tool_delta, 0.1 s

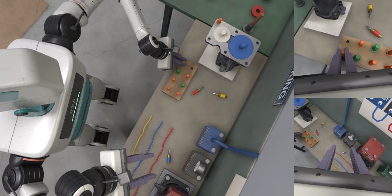R 5 727 -111, 60 80 6, 10 0 -99, 46. L 162 1096 293, 62 79 -4, -6 0 -100, 11. Base. Camera 1135, 0 99 12, 100 0 0

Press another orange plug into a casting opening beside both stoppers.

R500500500 L507500491500500500489 B500500500
